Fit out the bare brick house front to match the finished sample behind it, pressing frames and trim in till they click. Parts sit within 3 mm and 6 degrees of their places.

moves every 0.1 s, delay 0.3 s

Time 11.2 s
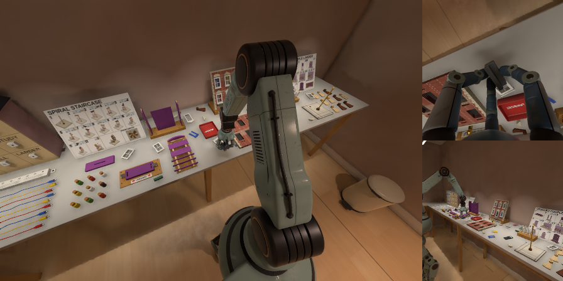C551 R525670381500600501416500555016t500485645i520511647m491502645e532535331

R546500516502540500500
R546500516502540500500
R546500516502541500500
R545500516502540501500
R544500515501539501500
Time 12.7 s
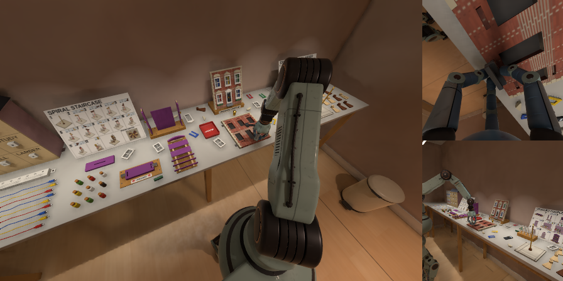C551 R577673399503600505558494582016t500485645i520511647m491502645e560546340

R498509501499501504500
R498509501500501504500
R499508500
R500505500
hold
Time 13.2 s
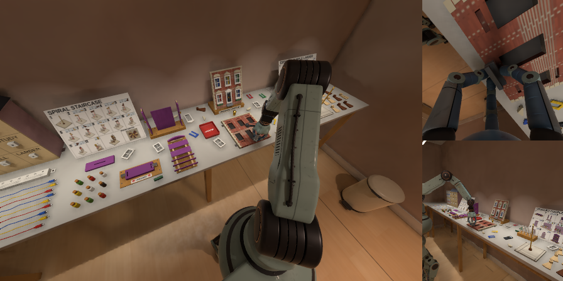C551 R576676399499600504559497581016t500485645i520511647m491502645e561548341

R500502500
hold
hold
Rt500501500i494497498m505500498
R499502500i498499499m502500499
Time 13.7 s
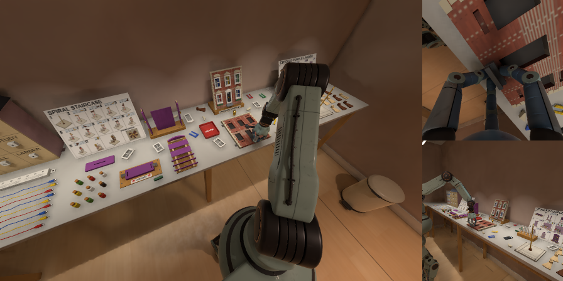C551 R576678399497600504559498581015t500485645i520511647m491502645e562549342

R499501500t500499500i501501500m499501500
Rt500497500i503502500m497502500
R500498500t500494500i504503500m495503500
R500495500t500485501i510507500m482512501
R500489500t500488501i507505500m484512501
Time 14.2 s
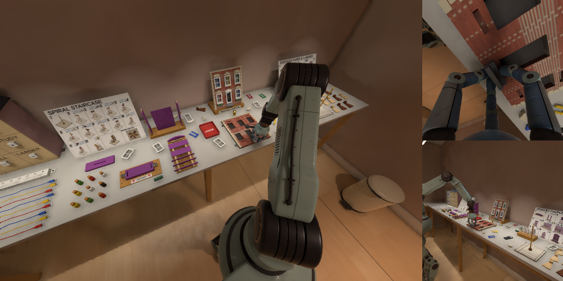C551 R576678399497600505559498581016t500485645i521511647m491502645e562549342

R501482501t500492501i502502500m489509501
R504471505499501500500i498499500
R508465511499504500500m499502501
R516476523498508499500i498499500
R524492534497510499500
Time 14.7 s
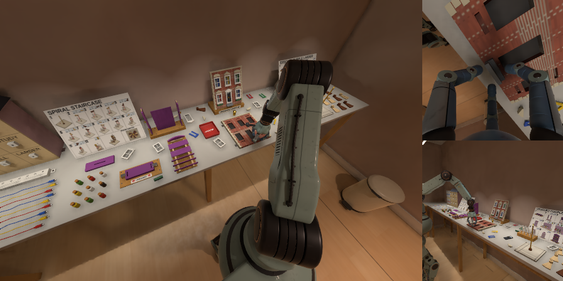C551 R576673399497600505559498581045t500471646i529517647m475513646e562546340

R526506537497511499500
R523512533498510498500
R515511521499507498500
R508508511
R503505505501501500500
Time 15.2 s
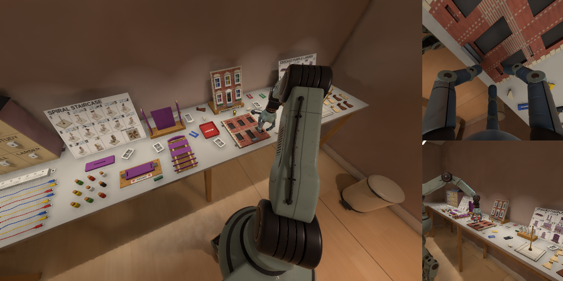C551 R586664413498600500570501571045t500470646i526515647m474515647e565553344

hold
hold
hold
B500499500
B501496499
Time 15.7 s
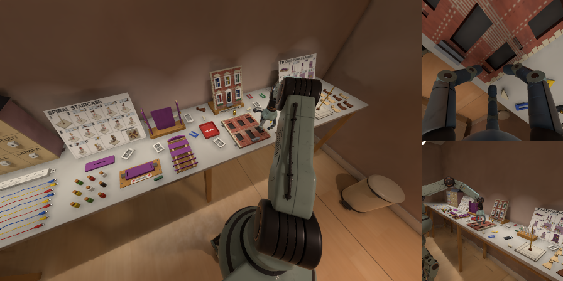C551 R591668419499600500575501566045t500470646i526515647m474515647e568562348

B503492498
B504488498
B505484497
B506480496
B508476495
B509473495
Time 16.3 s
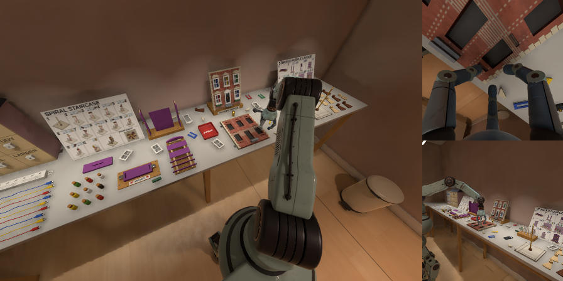C551 R591668419500600500575500566045t500470646i526515647m474515647e568562348

B509471494
B510469493
B511467493
B511464493
B511463493
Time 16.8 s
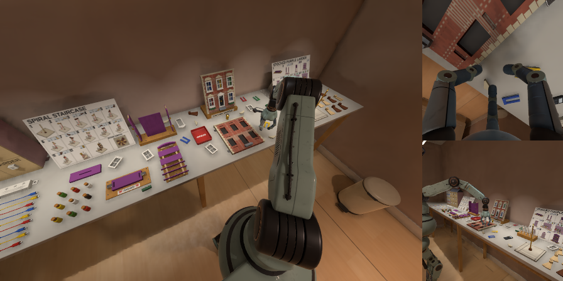C551 R591668419499600500575500566045t500470646i526515647m474515647e569562349

B512463492
B512462492
B512463493
B512464493
B511464492
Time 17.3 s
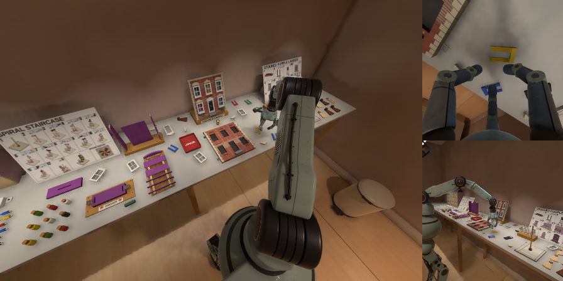C551 R590668419499600500575500566045t500470646i526515647m474515647e568562348

B510466493
B510468494
B509471494
B508474494
B508478495
